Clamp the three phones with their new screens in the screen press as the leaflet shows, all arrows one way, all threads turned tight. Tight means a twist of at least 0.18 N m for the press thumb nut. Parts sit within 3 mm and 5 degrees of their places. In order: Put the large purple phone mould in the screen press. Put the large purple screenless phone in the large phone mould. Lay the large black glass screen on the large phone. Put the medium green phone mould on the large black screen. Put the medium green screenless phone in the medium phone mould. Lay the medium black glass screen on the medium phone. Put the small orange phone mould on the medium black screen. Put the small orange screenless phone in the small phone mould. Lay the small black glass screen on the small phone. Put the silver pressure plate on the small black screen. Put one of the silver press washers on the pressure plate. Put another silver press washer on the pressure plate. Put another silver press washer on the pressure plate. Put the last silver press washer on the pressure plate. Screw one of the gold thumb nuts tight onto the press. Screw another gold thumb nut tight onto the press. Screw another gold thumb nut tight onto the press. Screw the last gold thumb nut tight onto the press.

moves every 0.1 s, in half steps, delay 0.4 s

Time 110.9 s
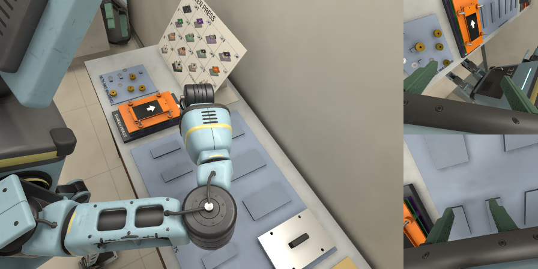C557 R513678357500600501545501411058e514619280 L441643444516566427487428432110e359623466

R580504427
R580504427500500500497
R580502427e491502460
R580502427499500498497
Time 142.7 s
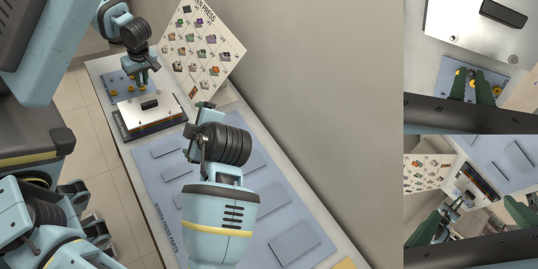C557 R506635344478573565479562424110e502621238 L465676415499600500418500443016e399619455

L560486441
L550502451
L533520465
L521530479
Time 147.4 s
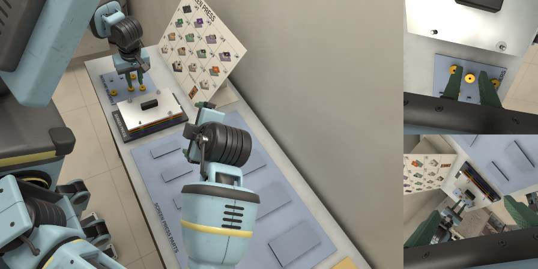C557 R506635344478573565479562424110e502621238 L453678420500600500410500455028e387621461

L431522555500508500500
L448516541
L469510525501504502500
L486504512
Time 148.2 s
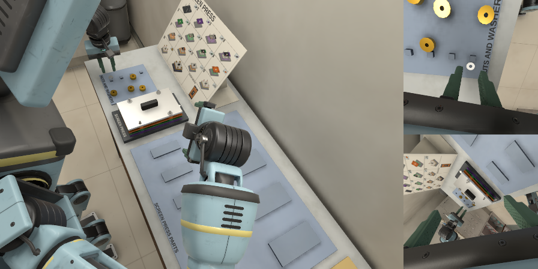C557 R506635344478573565479562424110e502621238 L424687443500600500406500467028e350627466

L501518502
L503532500e501504502
L503540500
L501538502
L500530500
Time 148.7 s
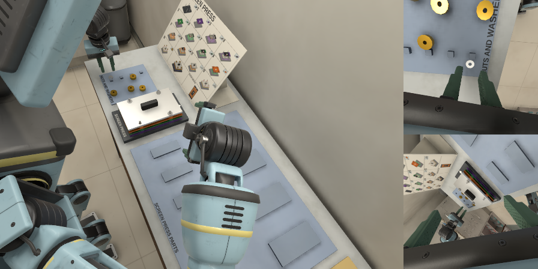C557 R506635344478573565479562424110e502621238 L424687444500600501406500467028e350627466

L500518500
L500508500
hold
L500504500500500500497
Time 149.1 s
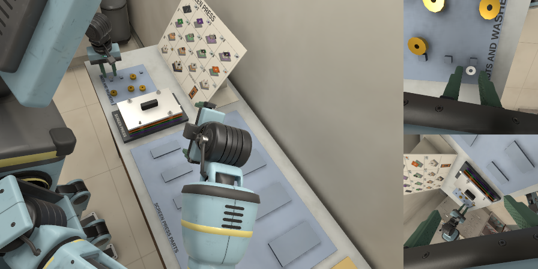C557 R506635344478573565479562424110e502621238 L424695444500600500406500467028e351629466

hold
L501504502499500498497
hold
L501504502500500500497
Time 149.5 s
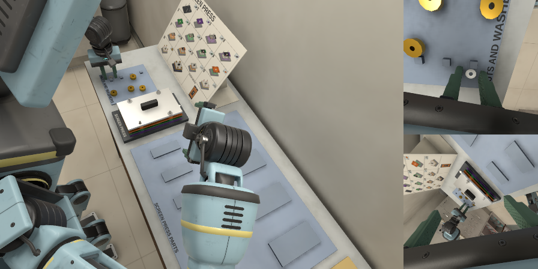C557 R506635344478573565479562424110e502621238 L424697444500600500406500467026e351630466

hold
L501504502502500499497
hold
L501504502500500500497
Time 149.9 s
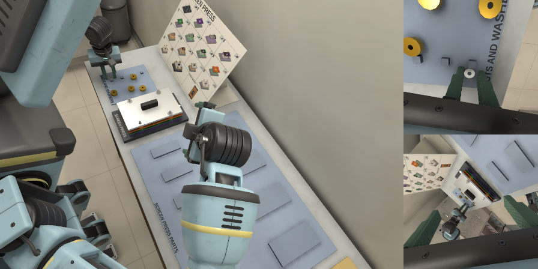C557 R506635344478573565479562424110e502621238 L424697444500600500406500467021e351630466

hold
hold
hold
L500496497
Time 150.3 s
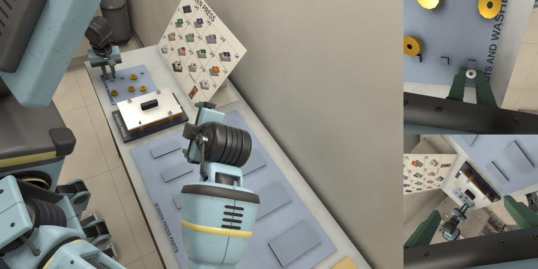C557 R506635344478573565479562424110e502621238 L424697444500600500406500467016e351630466

L505486493
L513468481
L519456467
L530454449
L540458436e561472500
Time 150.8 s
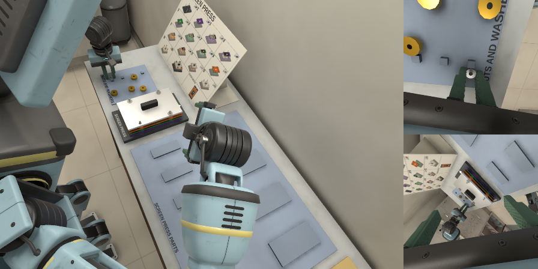C557 R506635344478573565479562424110e502621238 L424696443500600500406500467016e352630466

L546464425
L551468418
L552470414
L552468414
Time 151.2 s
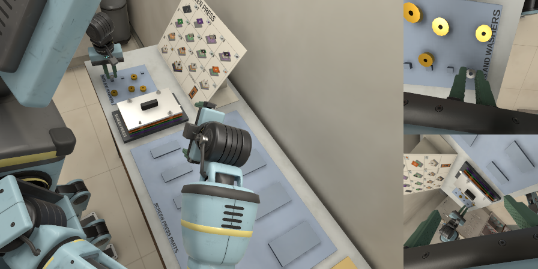C557 R506634344478573565479562424110e502621238 L429687435500600500406500467016e357627467

L551470415e593476469
L551470415e590470463
L552470417
L551468415
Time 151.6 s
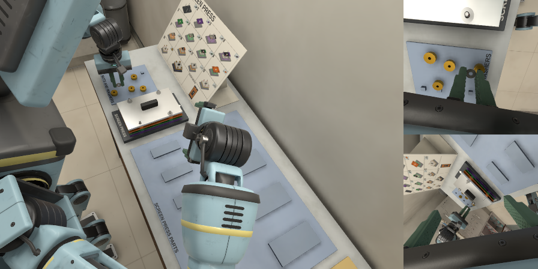C557 R506635344478573565479562424110e502621238 L440680417500600500406500467016e376623464

L549470417
L549476420
L543490430e558486451
L535504446
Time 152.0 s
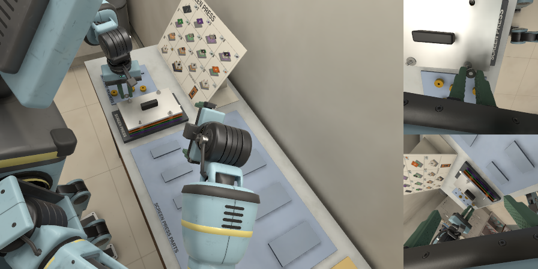C557 R506634344478573565479562424110e503621238 L453673397500600501406500467016e401616453

L524518463
L514530477
L506530489
L503522497
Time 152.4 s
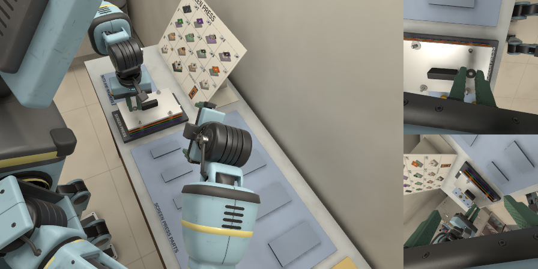C557 R507634344478573565479562424110e503621238 L461670383500600501406500467016e412614445

L500512500
L500504500
hold
hold
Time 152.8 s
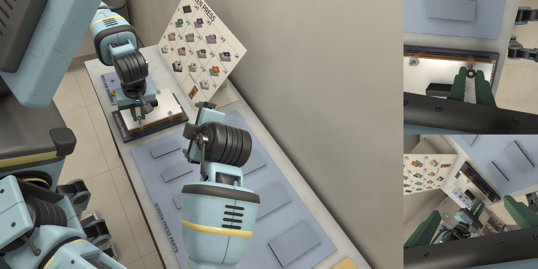C557 R506635344478573565479562424110e502621238 L464675379500600500406500467016e417616440

L500502500
L500504500
L500508500
L500512500
L500514500
L500516500
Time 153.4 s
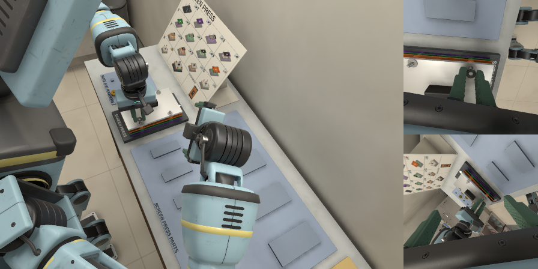C557 R506635344478573565479562424110e502621238 L464676379500600500406500467016e417617440

L500516500
L500514500
L500510500
L500508500
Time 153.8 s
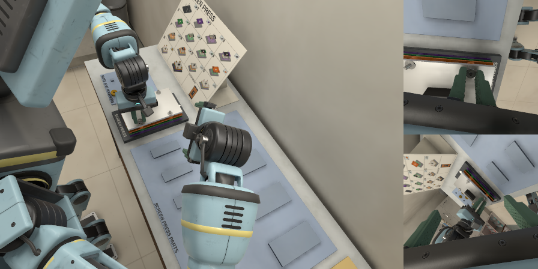C557 R506635344478573565479562424110e502621238 L464679379500600500406500467016e418619440

hold
hold
hold
L500500500500500500512
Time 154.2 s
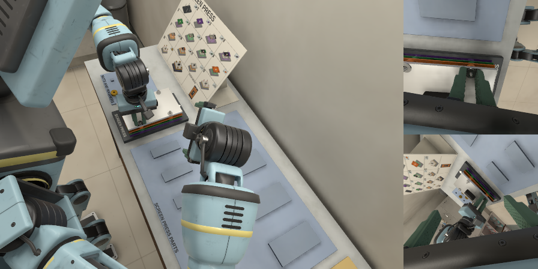C557 R506635344478573565479562424110e502621238 L464682379500600500406500467016e418620440

hold
hold
hold
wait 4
L500494500
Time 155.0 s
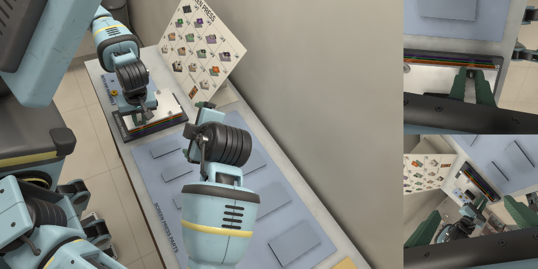C557 R506635344478573565479562424110e502621238 L464682379500600500406500467021e418621440

L500482500
L501466502500498500500
L500450506500496500500e493468501
L498446510500492500507e487462503
L499454517500486500500
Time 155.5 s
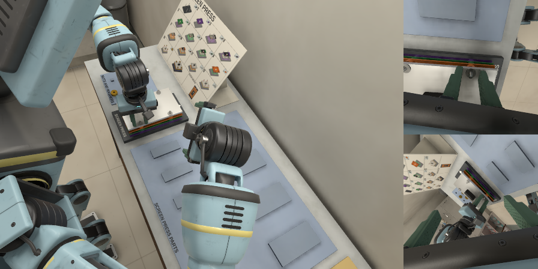C557 R506635344478573565479562424110e502621238 L464681379500600500406500467028e418620440

L497474527500478500500
L495494537500470500500
L494504542500466500500
L496510544500464500500
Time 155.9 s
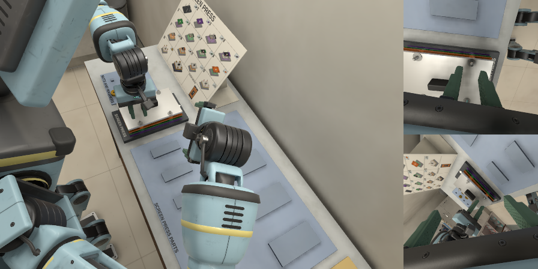C557 R506634344478573565480562424110e502620238 L464670381500600500408500461028e416613441

L494514545500462500500
L496516546500462500500
L496516546500462500500
L496516546500462500500e469500519
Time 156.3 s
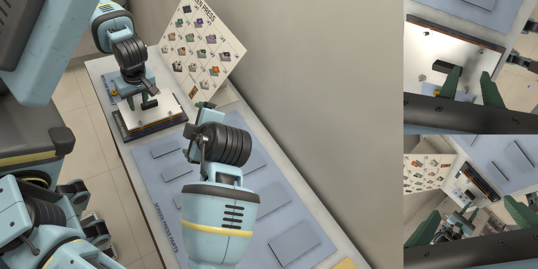C557 R506635344478573565479562424110e502620238 L463670388500600500418500443035e412613445

L494514548500462500500e470502521
L496512546500460500500e473504518
L494514545500462500500
L494514545500462500500
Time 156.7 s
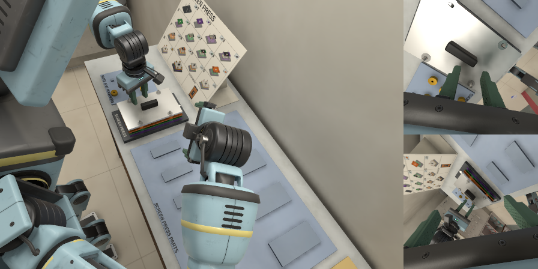C557 R506635344478573565479562424110e502621238 L462674399500600500440500420035e404615451

L494516548500462500500
L496514546500462500500
L496514546500462500500
L496514546500462500500
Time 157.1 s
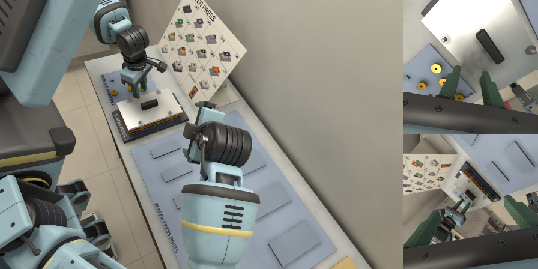C557 R506634344478573565479562424110e502621238 L461676408500600500463500407035e400616454

L494516545500462500500
L494516545500462500500e475500511
L496520541500466500500
L498524534500472500500
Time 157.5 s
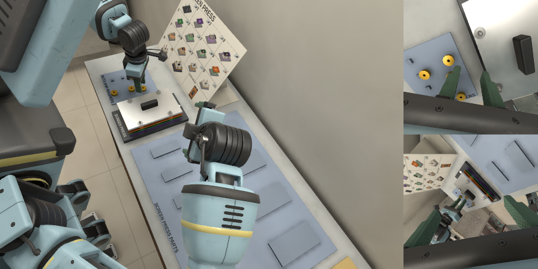C557 R506635344478573565479562424110e502621238 L459680419500600500494500400035e393619458

L497524524500480500500
L498514515500488500500
L499506508500494500500
hold
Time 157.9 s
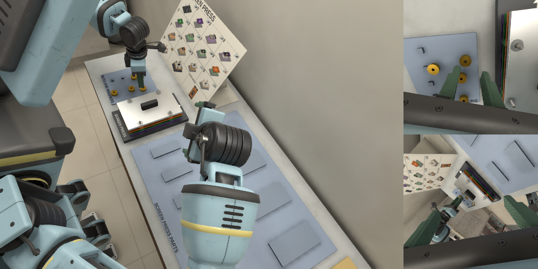C557 R506635344478573565479562424110e502620238 L458683427500600500517500401035e389619460

hold
L500500500
hold
L500504500
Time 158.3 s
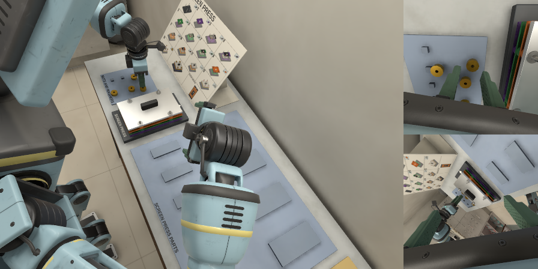C557 R506635344478573565479562424110e502621238 L458686430500600500525500403035e388621461

L500512497
L502524496500502500500
L503534495500504500500
L503538497
L502532499
L500522500
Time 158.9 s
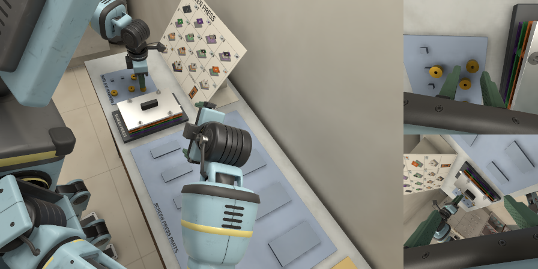C557 R506635344478573565479562424110e502621238 L458688430500600500525500403035e388622461

L500512500
hold
L500502500
L500500500500500500494
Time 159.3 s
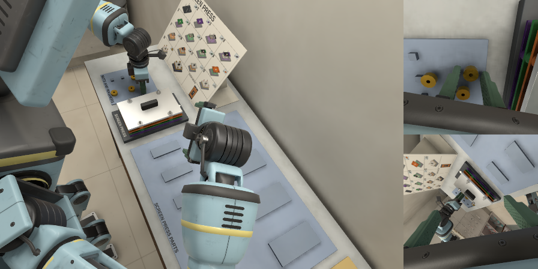C557 R506635344478573565479562424110e502621238 L459695430500600500524500403035e389626460

hold
L500500500500500500494
hold
L500500500500500500494
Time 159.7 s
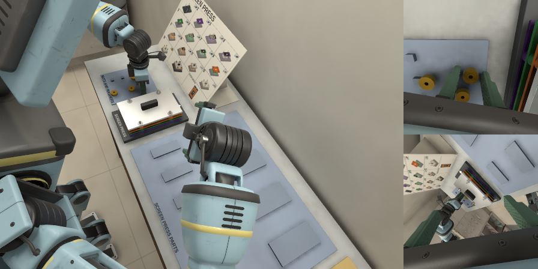C557 R506635344478573565479562424110e502621238 L459696430500600500524500403030e389626460

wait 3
L500492500
L499482498500498500500
L498468494500490500500
L497458487500484500500e497476500
L495460483500476500500e500470497
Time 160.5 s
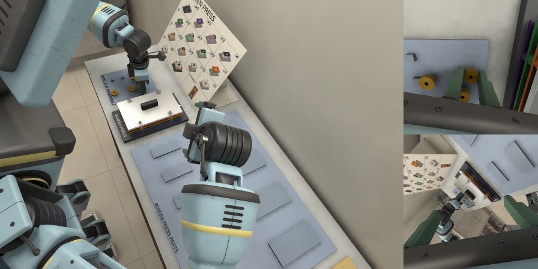C557 R506635344478573565479562424110e502621238 L459696430500600500524500403025e389626460

L494470478500470500500e505482496
L493478474500466500500e503486497
L492484473500464500500
L495482473500462500500
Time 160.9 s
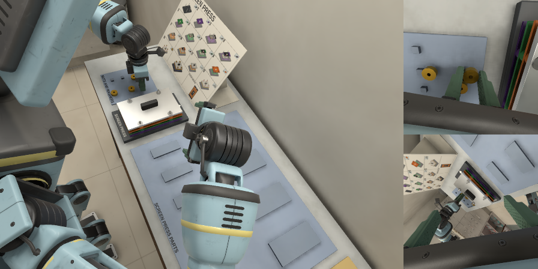C557 R506635344478573565479562424110e502621238 L458690428500600500530500405025e389623460

L493484471498462501500
L492484473498462501500
L492484473500464500500
L492484473500464500500
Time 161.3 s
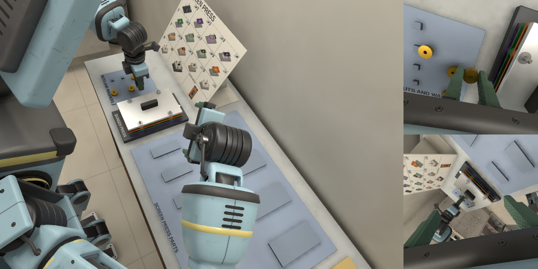C557 R506635344478573565479562424110e502621238 L457684422501600500555500417025e390619459

L493484471500462500500e508482493
L493482471500462500500e508482493
L492482473500462500500e509484492
L492484473500462500500e508486493
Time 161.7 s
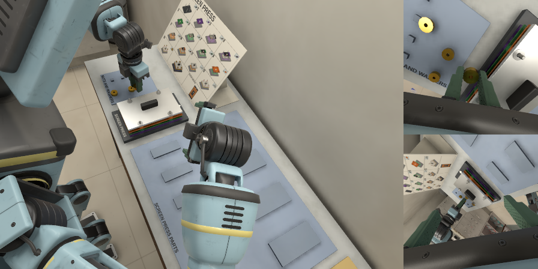C557 R506635344478573565479562424110e502621238 L455681417500600500574500433025e391618459

L492484473500462500500e509484492
L492486473500462500500e508486493
L494488476500464500500e509486492
L494498478498470501500e506490495
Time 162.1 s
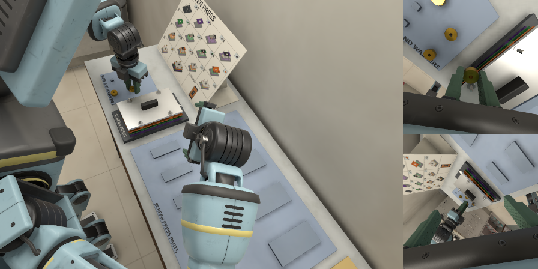C557 R506635344478573565479562424110e502621238 L454678411500600500590500456025e393614457

L495504483499476498500e506494495
L497506487500484500500
L499502493500490500500
hold
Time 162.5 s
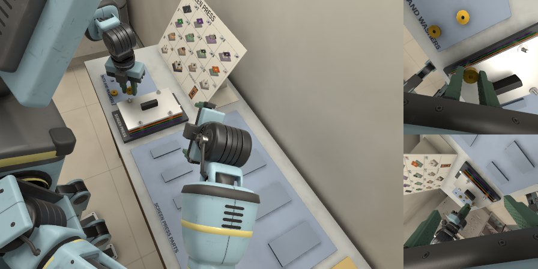C557 R506635344478573565479562424110e502621238 L452675405500600501598500482025e394611456

hold
hold
L500502500
L500504500
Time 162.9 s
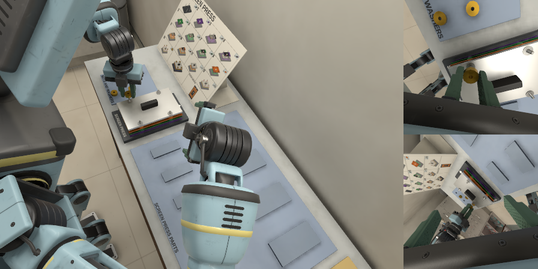C557 R506635344478573565479562424110e502621238 L451675402500600500600500496025e396610455

L500508500
L499512498
L500514500
L502512499
L502512499
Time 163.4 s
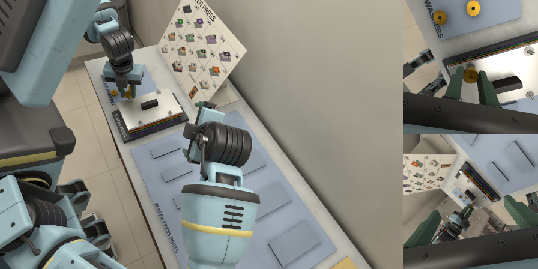C557 R506635344478573565479562424110e502621238 L451676402500600500600500496025e396611455

L500512500
L500510500
L500506500
hold
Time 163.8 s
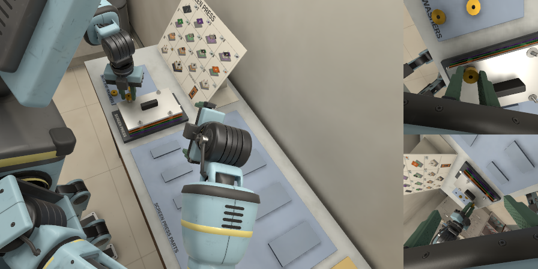C557 R506635344478573565479562424110e502621238 L451678402500600500600500496025e396612455

L500504500500506500500
L500504500500544500500
L500504500500586500500
L500504500500606500500e500510503
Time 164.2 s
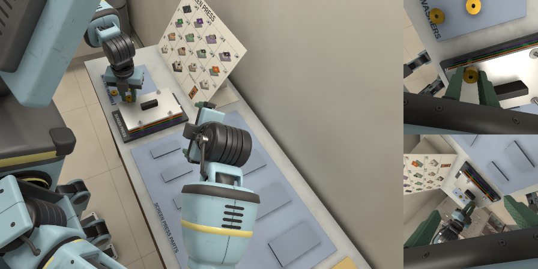C557 R506635344478573565479562424110e502621238 L451680402500600500600500496025e397613455

L500504500500610500500
L500504500500610500500
L500502500500610500500e503510503
L500502500502610499500
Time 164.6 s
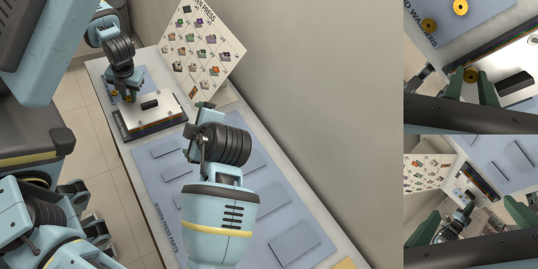C557 R506635344478573565479562424110e502621238 L451680402500600500594500466025e397614455

L500502500502610499500e501504502
L500502500501610502500
L500502500501610502500
L500502500500610500500e501506502
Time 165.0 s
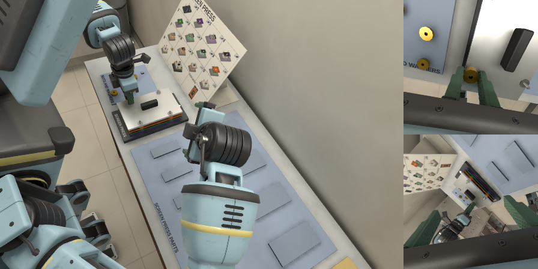C557 R506635344478573565479562424110e502620238 L451680402500600500540500408025e396616456

L500502500500610500500
L500502500502610499500
L500502500502612499500e498506501
L500502500500610500500
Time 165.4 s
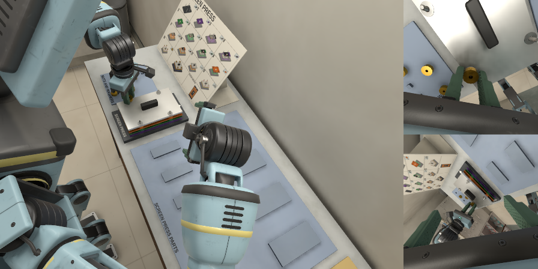C557 R506635344478573565479562424110e502621238 L451680402500600500461500408025e397618456

L500502500500610500500
L500502500500610500500e501510502
Re501506502 L500502500502610499500
L500502500502610499500
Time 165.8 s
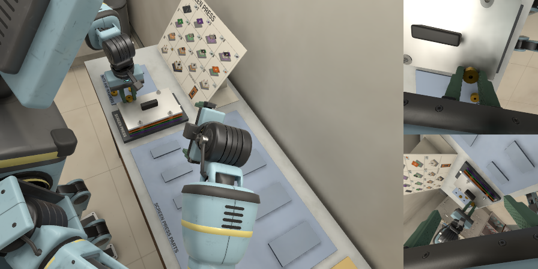C557 R506634344478573565479562424110e502621238 L451680402500600500406500465025e397620456

R501496502502500499500 L500502500500610500500
L500502500500608500500e500504500
L500502500500610500500
R500500500 L500502500500610500500
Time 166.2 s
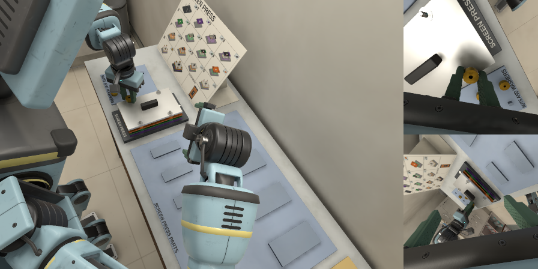C557 R506635344478573565479561424110e503622238 L451680402500600500410500544025e397621457

L500500500500608500500
L500500500502608499500e500502500
L500500500502602499500
L500500500500566500500
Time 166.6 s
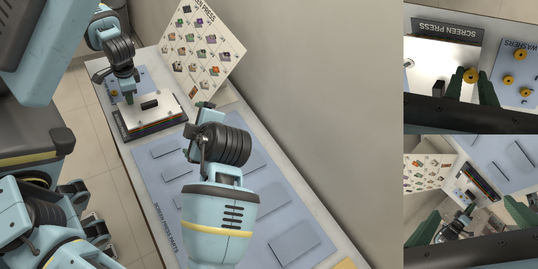C557 R507635345479573565480562424110e502620238 L451680402500600500470500595025e397622457

hold
hold
hold
L500500500500500500510
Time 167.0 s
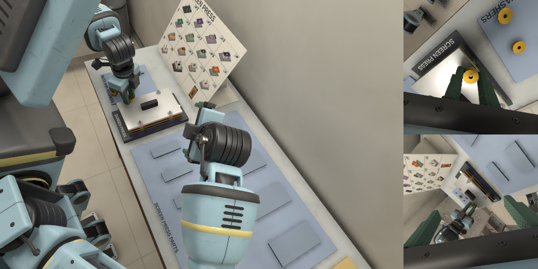C557 R506635345478573565480562424110e502621238 L451680402501600500547500588025e397623457

L500500500500500500507
hold
hold
L500500500500476500500
